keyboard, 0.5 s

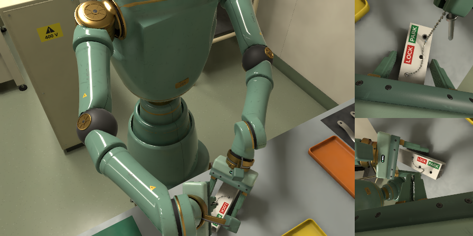R 80 691 348, 39 75 53, 2 57 -82, 5. L 117 782 388, -30 82 -49, -86 -1 51, 70. Camera 1645, 0 75 67, 100 0 0

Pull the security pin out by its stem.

R> i22 e43 j30 x5 L> d6 r23 w10
